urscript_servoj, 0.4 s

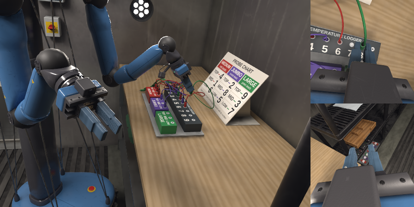R joints 17 0 143 0 -75 0, 524 -353 309, 89 -28 -37, -30 -95 0, 27. L joints 4 8 126 -10 -101 31, 539 288 178, 53 21 -82, 59 -78 18, 10. Torso joints 677. Base. Camera 752 -704 581, -32 84 -44, 91 40 10
servoj([0.2966, 0.0017, 2.5007, -0.0074, -1.3064, 0.0000]) # right
rq_move(182) # right
servoj([0.0745, 0.1457, 2.1982, -0.1756, -1.7606, 0.5423]) # left
rq_move(227) # left
set_torso([0.677])
set_base([0.000, 0.000, 0.0000])

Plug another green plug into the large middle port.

servoj([0.2958, 0.0017, 2.5004, -0.0074, -1.3061, 0.0001]) # right
servoj([-0.2100, -0.1119, 2.3227, -0.4064, -1.5075, 0.5192]) # left
rq_move(254) # left
set_base([0.000, 0.000, -0.0001])
